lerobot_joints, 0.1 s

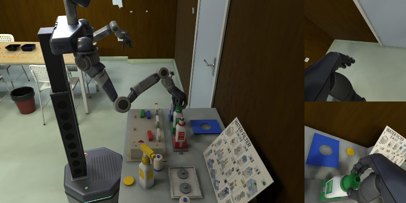R joints 36 42 -50 82 2 -88 53, 588 -306 197, 0 -1 -100, 75 -66 1, 31, tips 14 23 124, 24 70 125, 6 69 126, -10 41 61, -22 40 55. L joints 94 65 -69 107 46 -86 37, 412 500 313, 0 0 -100, -79 -62 0, 96, tips 15 12 123, 21 -106 124, 4 -106 125, -13 -107 122, -28 -104 102. Torso joints 666. Base. Camera 104 -1419 986, 23 82 -53, 96 -27 0
{"right_j1.pos": 35.8, "right_j2.pos": 42.4, "right_j3.pos": -49.6, "right_j4.pos": 82.3, "right_j5.pos": 1.7, "right_j6.pos": -88.0, "right_j7.pos": 53.5, "right_grip.pos": 32, "right_thumb_x.pos": 14.3, "right_thumb_y.pos": 23.4, "right_thumb_z.pos": 124.0, "right_index_x.pos": 23.7, "right_index_y.pos": 70.0, "right_index_z.pos": 124.9, "right_middle_x.pos": 6.1, "right_middle_y.pos": 68.6, "right_middle_z.pos": 125.6, "right_ring_x.pos": -10.4, "right_ring_y.pos": 40.9, "right_ring_z.pos": 60.6, "right_little_x.pos": -21.7, "right_little_y.pos": 40.4, "right_little_z.pos": 54.9, "left_j1.pos": 93.6, "left_j2.pos": 65.4, "left_j3.pos": -69.4, "left_j4.pos": 106.7, "left_j5.pos": 46.2, "left_j6.pos": -86.3, "left_j7.pos": 37.4, "left_grip.pos": 100, "left_thumb_x.pos": 15.1, "left_thumb_y.pos": 12.0, "left_thumb_z.pos": 123.1, "left_index_x.pos": 21.1, "left_index_y.pos": -105.7, "left_index_z.pos": 124.2, "left_middle_x.pos": 4.0, "left_middle_y.pos": -106.2, "left_middle_z.pos": 125.3, "left_ring_x.pos": -12.5, "left_ring_y.pos": -106.9, "left_ring_z.pos": 121.5, "left_little_x.pos": -28.1, "left_little_y.pos": -104.4, "left_little_z.pos": 102.2, "t1.pos": 666.4, "forward.pos": 0.0, "left.pos": 0.0, "turn_left.pos": 0.0}

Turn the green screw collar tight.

{"right_j1.pos": 35.1, "right_j2.pos": 42.4, "right_j3.pos": -49.5, "right_j4.pos": 81.7, "right_j5.pos": 0.9, "right_j6.pos": -88.5, "right_j7.pos": 55.1, "right_grip.pos": 14, "right_thumb_x.pos": 19.3, "right_thumb_y.pos": 51.4, "right_thumb_z.pos": 115.0, "right_index_x.pos": 21.7, "right_index_y.pos": 56.0, "right_index_z.pos": 120.8, "right_middle_x.pos": 6.1, "right_middle_y.pos": 53.6, "right_middle_z.pos": 119.6, "right_ring_x.pos": -10.5, "right_ring_y.pos": 41.0, "right_ring_z.pos": 60.3, "right_little_x.pos": -20.7, "right_little_y.pos": 40.4, "right_little_z.pos": 53.9, "left_j1.pos": 93.5, "left_j2.pos": 65.4, "left_j3.pos": -69.4, "left_j4.pos": 106.5, "left_j5.pos": 46.2, "left_j6.pos": -86.3, "left_j7.pos": 37.4, "left_grip.pos": 100, "left_thumb_x.pos": 15.1, "left_thumb_y.pos": 12.1, "left_thumb_z.pos": 123.1, "left_index_x.pos": 21.1, "left_index_y.pos": -105.7, "left_index_z.pos": 124.2, "left_middle_x.pos": 4.0, "left_middle_y.pos": -106.2, "left_middle_z.pos": 125.3, "left_ring_x.pos": -12.5, "left_ring_y.pos": -106.9, "left_ring_z.pos": 121.5, "left_little_x.pos": -28.1, "left_little_y.pos": -104.4, "left_little_z.pos": 102.2, "t1.pos": 666.4, "forward.pos": 0.0, "left.pos": -0.1, "turn_left.pos": 0.0}
